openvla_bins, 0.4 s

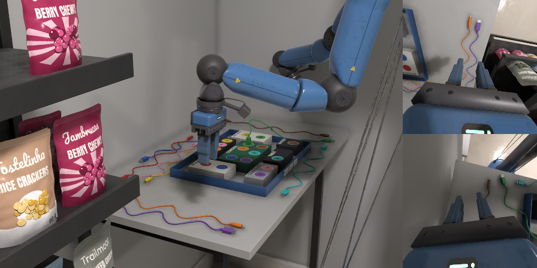R 441 -110 2075, 52 85 -4, -18 7 -98, 33. L 16 57 1308, -4 95 32, -49 26 -83, 32. Base. Camera 1468, -1 -95 -33

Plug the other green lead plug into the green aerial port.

128 137 110 136 124 122 89 128 128 128 128 128 128 86 128 128 128
